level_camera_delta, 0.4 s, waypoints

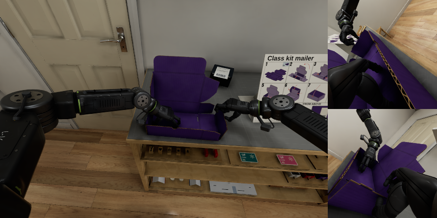R 240 457 402, -42 89 20, -80 -47 38, 18, tips 14 19 89, 13 63 91, 5 36 62, -8 34 56, -18 33 50. L 12 518 404, 4 98 19, -100 2 8, 81, tips 13 11 103, 20 -89 104, 6 -93 105, -9 -34 55, -18 -32 50. Base. Head 6 46. Camera 530, 0 72 69, 100 0 0

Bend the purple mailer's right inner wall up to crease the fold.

R497471499504499507501t500499501i500500500m500500500r500500501l501500500 L499512499499500501495t506492503i500500500m501498501r500500500l500500500 B500500500
